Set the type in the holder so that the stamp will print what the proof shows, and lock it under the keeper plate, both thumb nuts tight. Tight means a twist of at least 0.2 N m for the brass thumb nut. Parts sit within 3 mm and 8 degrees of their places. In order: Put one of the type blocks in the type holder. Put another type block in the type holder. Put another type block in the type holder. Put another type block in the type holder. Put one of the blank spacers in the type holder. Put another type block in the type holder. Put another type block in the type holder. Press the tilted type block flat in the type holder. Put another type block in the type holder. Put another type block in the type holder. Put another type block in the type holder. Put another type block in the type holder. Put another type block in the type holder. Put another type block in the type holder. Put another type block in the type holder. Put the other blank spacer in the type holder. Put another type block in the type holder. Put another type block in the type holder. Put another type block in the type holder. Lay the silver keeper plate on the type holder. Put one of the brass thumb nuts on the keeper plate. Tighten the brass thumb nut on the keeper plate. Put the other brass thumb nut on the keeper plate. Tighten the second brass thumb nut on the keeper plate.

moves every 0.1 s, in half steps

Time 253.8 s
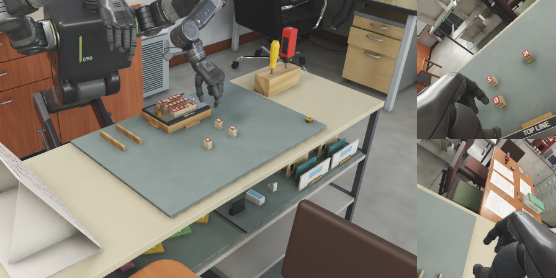C532 R454618544500600500555500416021t515522624i515572626m506543574r490540566l478539560e368602570 L514676591507599509423500564025t516481624i515425626m506457574r490460566l479461559e518606674

L644532513508516491500e550564549
L646534514508516491500e544568543
L642524514506516490500e534560540
L642508514506514490500e523544528
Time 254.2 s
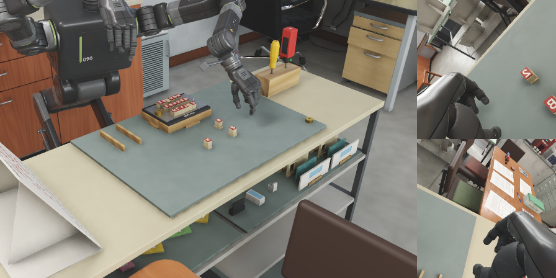C532 R454617544500600500555500416021t515522624i515572626m506543574r490540566l478539560e368602570 L544682595514598514431499572025t516481624i515425626m506457574r490460566l479461559e527618683

L642498514506516490500e514530516
L642496514506516490500e510524503
L640496513506516490500e508522495
L638496512506516490500
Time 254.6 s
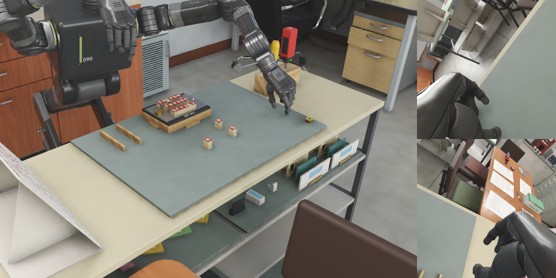C532 R454617544500600500555500416021t515522624i515572626m506543574r490540566l478539560e368602570 L574682598521596517439499579025t516481624i515425626m506457574r490460566l479461559e529624686

L625496510505514489500
L607498509503512490500
L576512506502510492500
L550526502
